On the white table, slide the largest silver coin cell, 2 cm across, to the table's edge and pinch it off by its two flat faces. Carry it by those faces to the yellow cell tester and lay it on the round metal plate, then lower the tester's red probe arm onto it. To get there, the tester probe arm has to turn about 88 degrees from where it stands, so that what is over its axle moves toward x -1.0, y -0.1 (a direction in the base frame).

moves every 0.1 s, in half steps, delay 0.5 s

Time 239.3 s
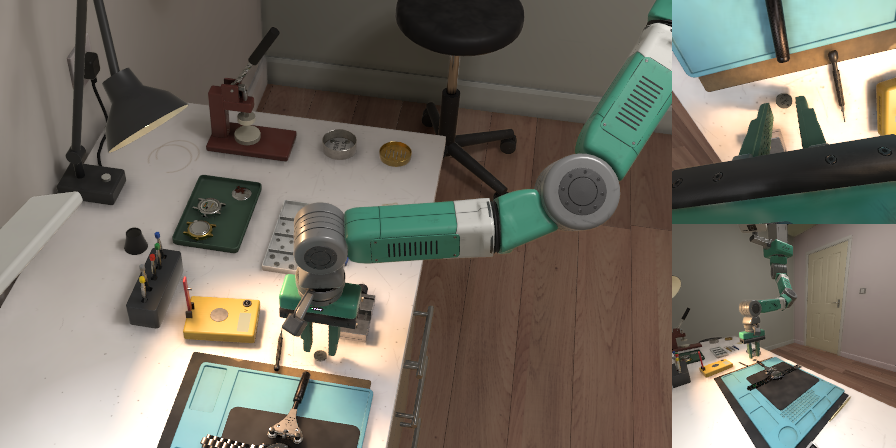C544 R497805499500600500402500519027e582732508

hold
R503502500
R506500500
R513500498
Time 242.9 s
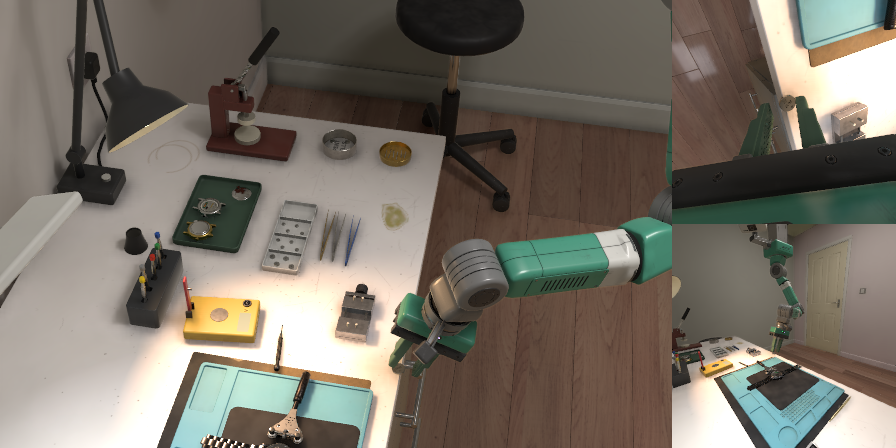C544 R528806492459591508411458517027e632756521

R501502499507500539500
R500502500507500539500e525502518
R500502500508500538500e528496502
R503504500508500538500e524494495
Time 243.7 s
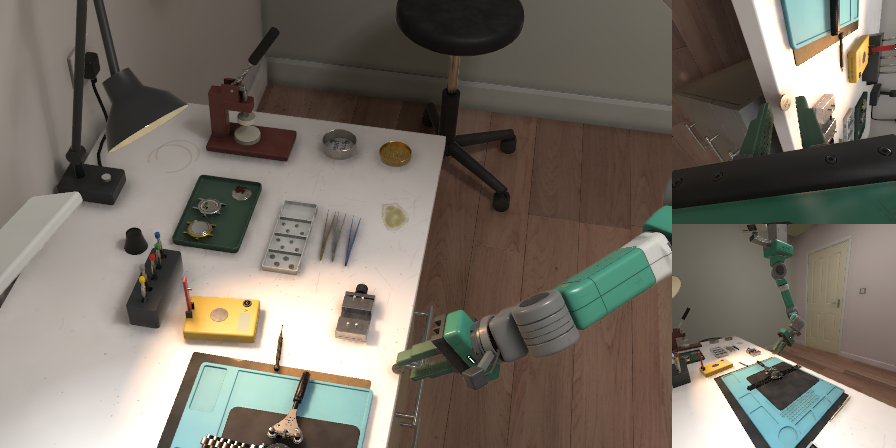C544 R529806492419556516445417511027e643760537

R499500499505500538500
R497502500505500532500
R494504503505500527500
R492502503503500520500
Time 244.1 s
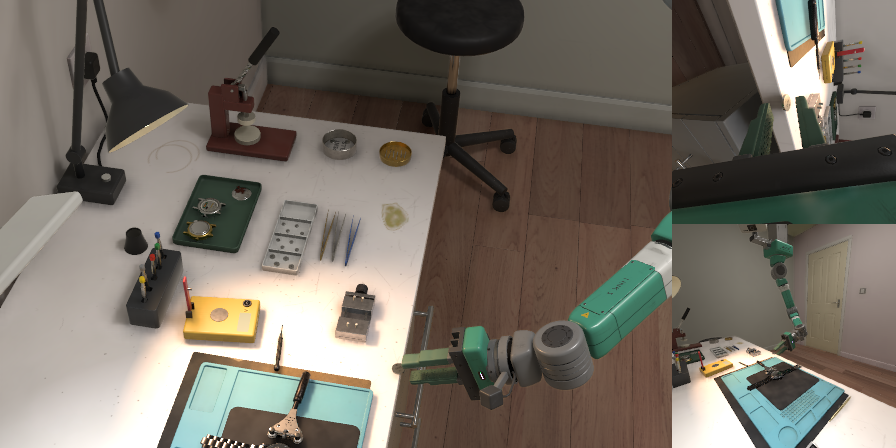C544 R529807492407532518468405506027e642761539

R492502503503500514500
R493500502503500511500
R494500500502500507500
hold
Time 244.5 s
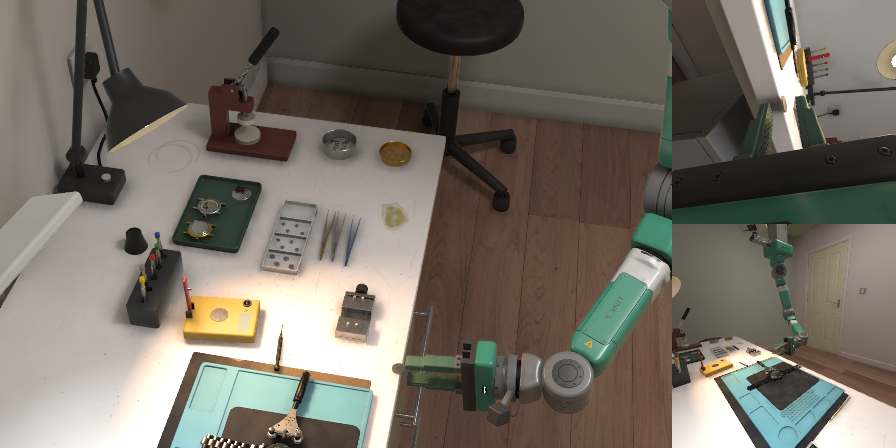C544 R529808492402509519491400502027e633763542

hold
hold
R500500500500500500473
hold
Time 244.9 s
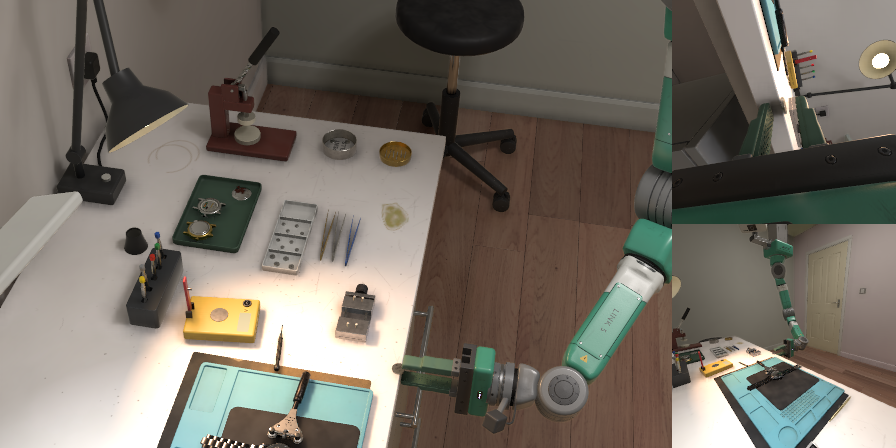C544 R527808492402500519500400500027e631762539

hold
hold
hold
hold
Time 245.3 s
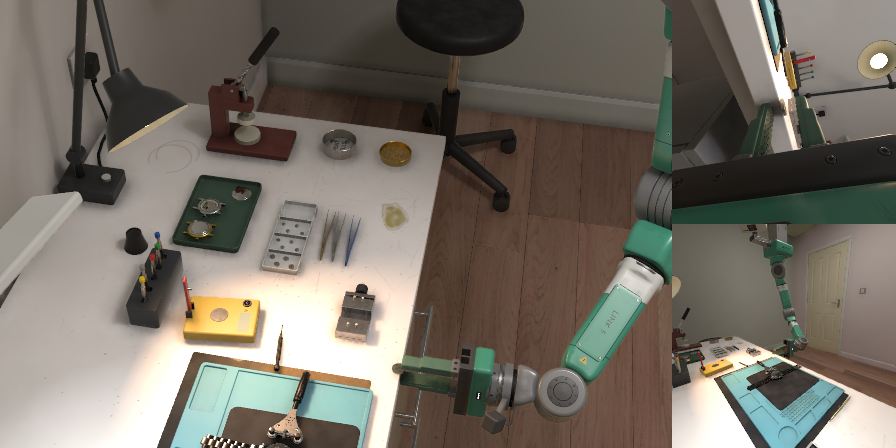C544 R527808492402500519500400500027e631762539

hold
hold
hold
hold
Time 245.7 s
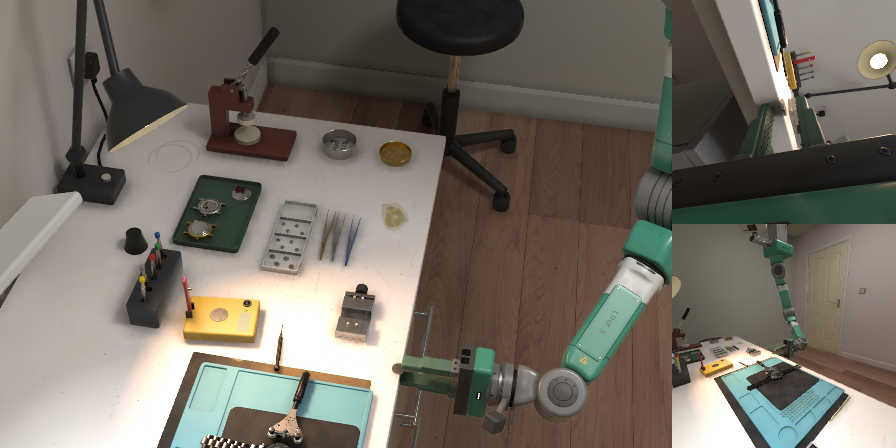C544 R527808492402500519500400500006e631762539

R499488501
R497474503500500497500
R493466507498498493500e482512557
R486460506497498489500e441514582
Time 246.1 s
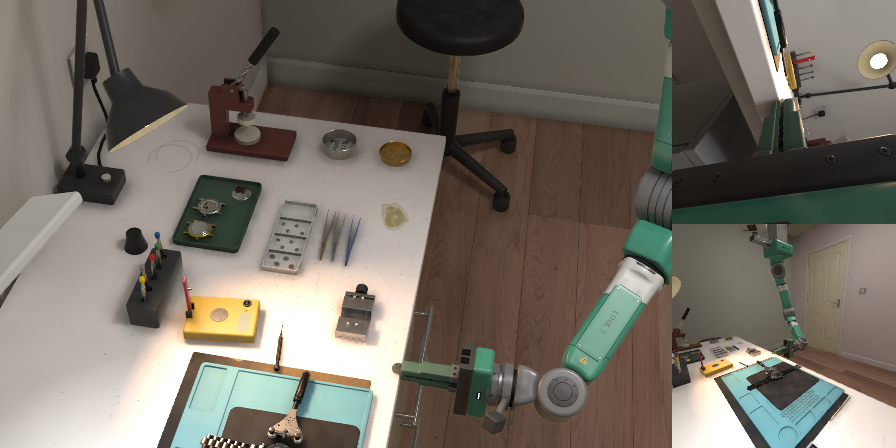C544 R527808492402500519500400500002e631762539

R480454501497498486500e412508587
R482454499498498482500e420502570
R476452508496498475500e449498557
R464444515495496468500e478498540
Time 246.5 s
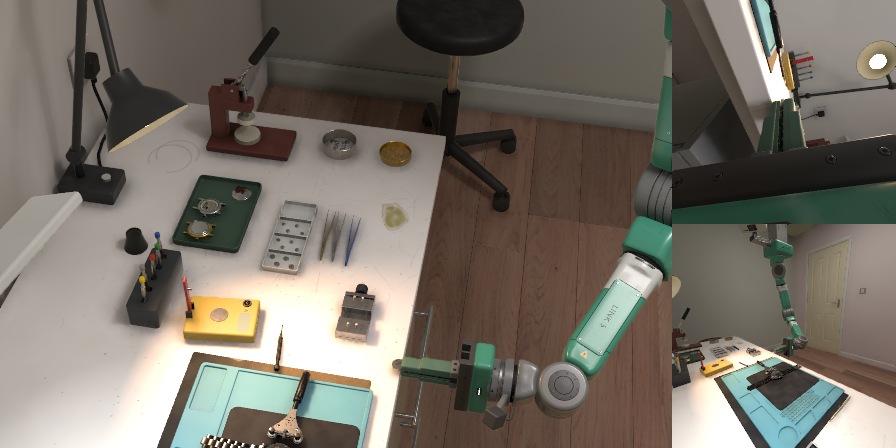C544 R527804493402503519497400500002e630764545

R438448519495494465500
R417464523495494465500
R405486531496494469500
R402504534496496472500
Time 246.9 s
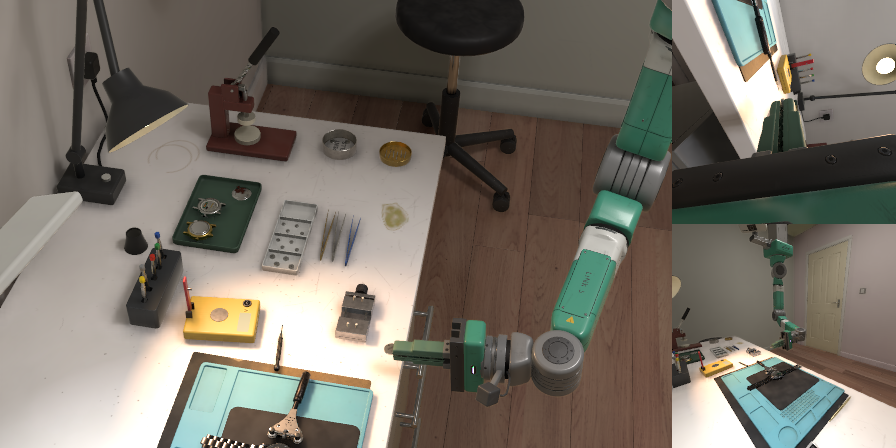C544 R523795494403515517485401502002e616765559

R401514535498496473500
R392512535498496473500
R386508538498496473500
R388510537496496472500
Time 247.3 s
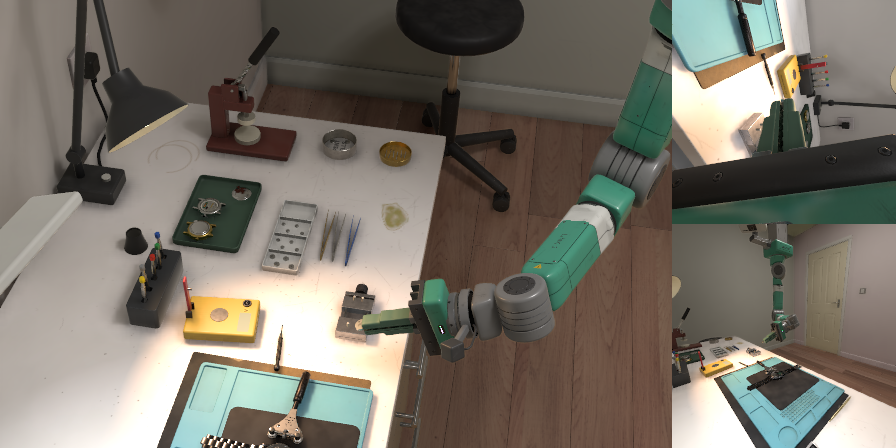C544 R508787498409539513461408505002e621765554

R393510531496496472500e386442428
R400510532495494473500e383438449
R421508525497496477500
R445506517498498484500
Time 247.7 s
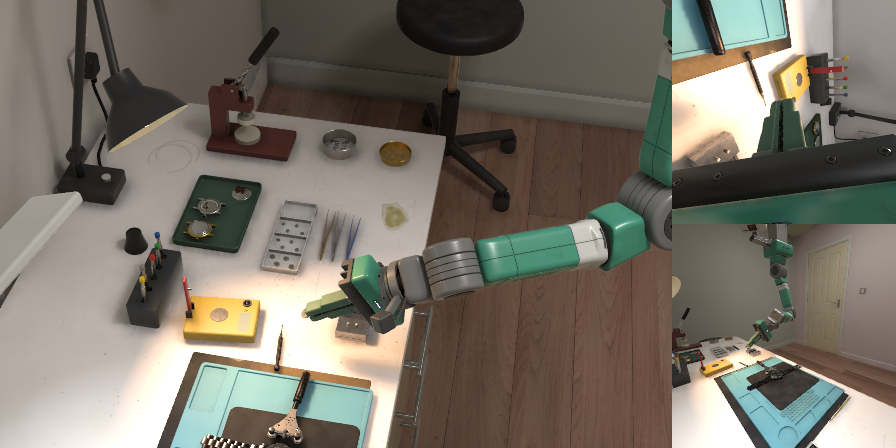C544 R487789506418556510444417505002e618758526

R472506506500498492500
hold
hold
hold
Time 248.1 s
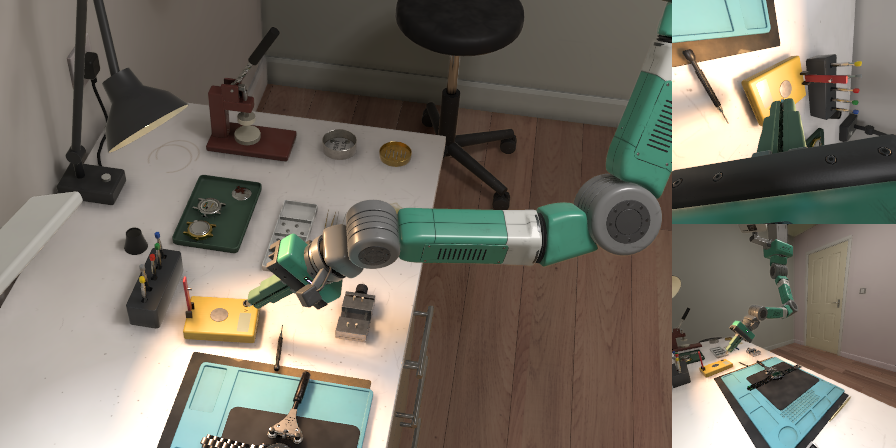C544 R466791513429570506430429506002e596746516

hold
hold
hold
R501502499
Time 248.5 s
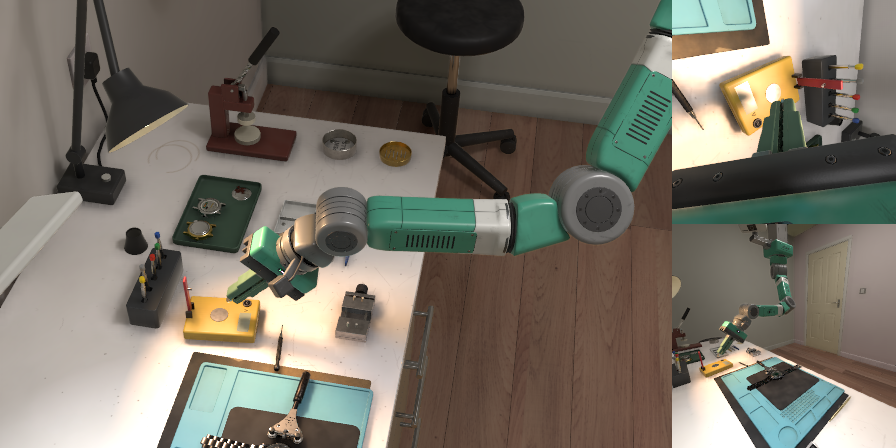C544 R464791513431572505428431505002e591743515

hold
hold
hold
R494510500
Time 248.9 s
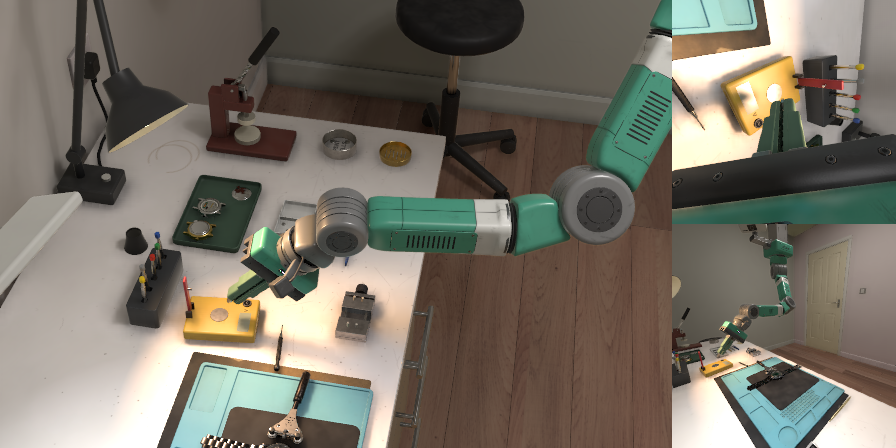C544 R464791513431572505428431505002e591744515

R487518502
R477528503
R475532504
R480528503
